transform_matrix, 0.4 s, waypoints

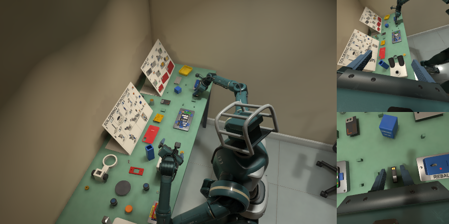R 426 -714 48, 55 4 -83, 5 -100 -1, 39. L 366 61 372, 17 -84 -52, -85 15 -51, 110. Base. Camera 131 756 1451, 23 -63 -74, -95 -31 -3
right matrix: 0.833 0.052 0.550 0.426 0.036 -0.999 0.040 -0.714 0.552 -0.014 -0.834 0.048; gripper: 0.039
left matrix: -0.507 -0.846 0.168 0.366 -0.529 0.151 -0.835 0.061 0.681 -0.512 -0.523 0.372; gripper: 0.110
base: 0.000 0.000 0.000

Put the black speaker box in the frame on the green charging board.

right matrix: 0.835 -0.011 0.550 0.419 -0.015 -1.000 0.003 -0.714 0.550 -0.010 -0.835 0.025
